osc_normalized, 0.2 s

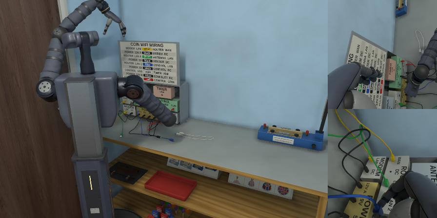R 573 -219 928, 52 -41 -75, 63 77 2, 3, tips 16 34 123, 16 59 125, 7 45 62, -10 43 56, -22 41 51. L 423 -93 1450, 15 16 -97, -13 98 15, 96, tips 15 12 123, 21 -106 124, 4 -106 125, -13 -107 122, -28 -104 102. Base. Camera -1350 -373 1599, 94 -1 -35, -2 -100 -3

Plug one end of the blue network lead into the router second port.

[0.234, 0.116, -0.062, -0.053, -0.031, 0.128, 1.00, 0.000, 0.000, 0.000, 0.000, 0.000, 0.000, 0.000, 0.000, 0.000, 0.000, 0.000, 0.000, 0.000, 0.000, 0.000, 0.000, 0.000, 0.000, 0.000, 0.000, 0.000, -1.00, 0.000, 0.000, 0.000, 0.000, 0.000, 0.000, 0.000, 0.000, 0.000, 0.000, 0.000, 0.000, 0.000, 0.000, 0.000, 0.000, 0.000, 0.000]
